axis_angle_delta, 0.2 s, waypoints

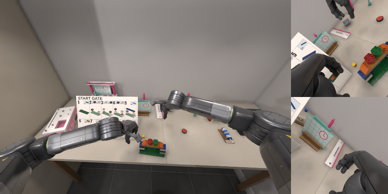R 559 -98 992, 0 0 -100, 100 8 0, 48, tips 15 15 124, 24 78 125, 6 78 125, -10 41 66, -22 40 59. L 400 89 973, 0 0 -100, -94 33 0, 48, tips 14 -15 125, 24 -78 126, 6 -78 125, -10 -40 66, -21 -39 60. Base. Camera 80 4 1484, 80 3 -60, 3 -100 0

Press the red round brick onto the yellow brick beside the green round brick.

right position: 0.0 0.0 0.0; rotation: -0.96 0.05 -0.26 0.1; thumb: 0.0 0.0 0.0; index: 0.0 0.0 0.0; middle: 0.0 -0.1 0.0; ring: 0.0 0.0 0.0; little: 0.0 0.0 0.0
left position: -0.7 5.1 1.0; rotation: 0.48 0.88 -0.02 0.3; gripper: 4.8; thumb: 0.0 0.0 0.0; index: 0.0 0.0 0.0; middle: 0.0 -0.1 0.0; ring: 0.0 0.0 0.0; little: 0.0 0.0 0.0
base: 0.0 0.0 0.0
